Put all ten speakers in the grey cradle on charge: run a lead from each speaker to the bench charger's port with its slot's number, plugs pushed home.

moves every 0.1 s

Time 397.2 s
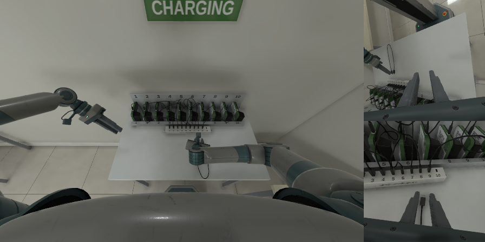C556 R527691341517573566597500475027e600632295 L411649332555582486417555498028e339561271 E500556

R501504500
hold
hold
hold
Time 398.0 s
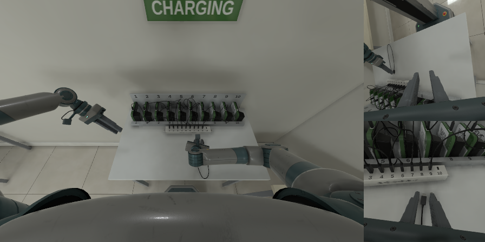C556 R527695341518572567597500475027e599633294 L411649332555582486417555498028e339561271 E500556

R501517498
R501514499
R500510499
R501506499
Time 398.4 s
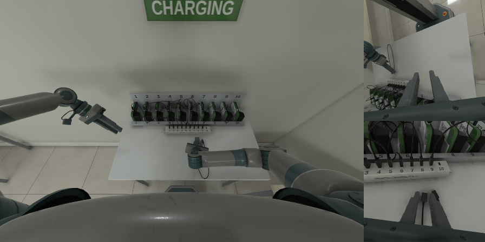C556 R526700341518571568597500475027e598634292 L411649332555582486417555498028e339561271 E500556

hold
R501501499500501500473
hold
hold
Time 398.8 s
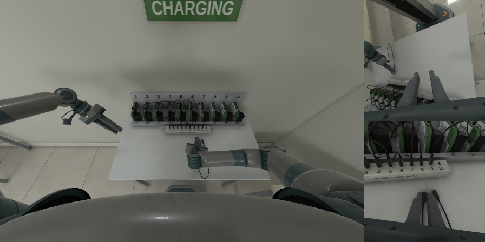C556 R526700341518571568597500474014e597635292 L411649332555582486417555498028e339561271 E500556

hold
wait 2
R501497499
R501492499500500501500
R501485500499501504500
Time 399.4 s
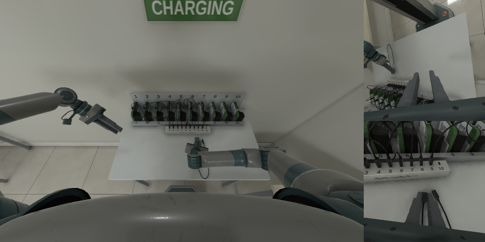C556 R526699341518571568597500474015e598634292 L411649332555582486417555498028e339561271 E500556

R502479500499503509500
R505476502497505516500
R507475504495507522500
R510477507492510528500
